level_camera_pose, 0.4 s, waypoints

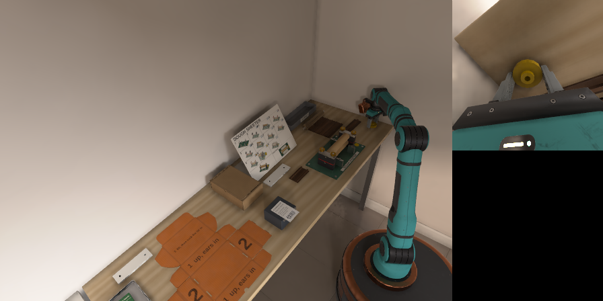R 810 1256 1604, 0 100 1, -86 0 -51, 55. Base. Camera 1269, -8 64 76, 99 13 0
R702814651500600501414500449055 B500500500

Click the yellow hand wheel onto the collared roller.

R700806649500600501414500448053
